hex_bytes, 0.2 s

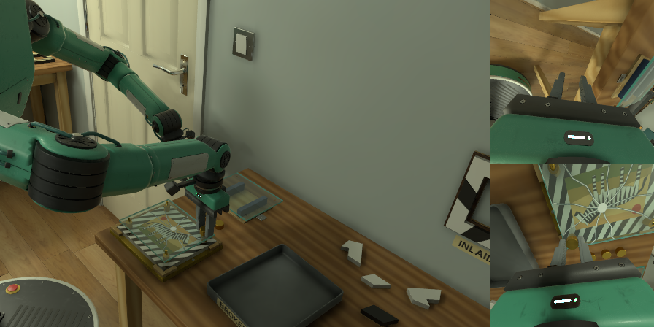R -34 668 836, 0 100 0, -67 0 74, 24. L -104 755 1164, 41 86 -30, 69 -51 -51, 30. Base. Camera 1529, 5 49 87, 100 -10 0

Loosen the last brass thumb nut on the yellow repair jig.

8067FF8057E77FFC1BAC7800800800800800800BA7800800800
